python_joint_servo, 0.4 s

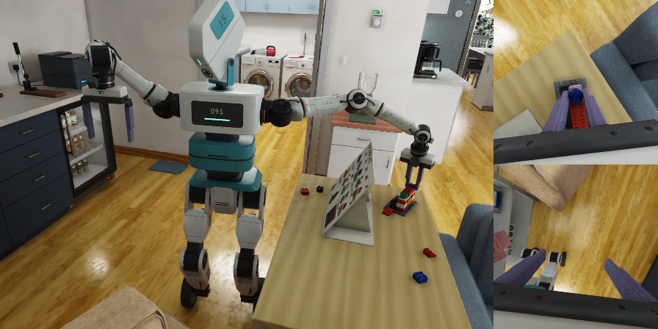R joints -21 135 40 97 -48 94 -147, 407 -303 393, 0 0 -100, 0 -100 0, 128. L joints 56 111 -115 43 -46 61 -112, -48 842 93, -15 10 -98, 55 84 0, 30. Torso joints 348. Base. Camera 1455 296 812, -90 -12 -41, -15 99 3
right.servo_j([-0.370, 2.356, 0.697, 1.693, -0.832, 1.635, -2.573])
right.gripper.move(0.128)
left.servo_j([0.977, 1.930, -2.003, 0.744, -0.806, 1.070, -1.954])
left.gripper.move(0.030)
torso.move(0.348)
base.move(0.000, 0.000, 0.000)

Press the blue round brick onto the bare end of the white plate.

right.servo_j([-0.369, 2.367, 0.702, 1.693, -0.826, 1.635, -2.565])
left.servo_j([1.056, 1.886, -2.121, 0.698, -0.761, 1.046, -1.985])
left.gripper.move(0.000)
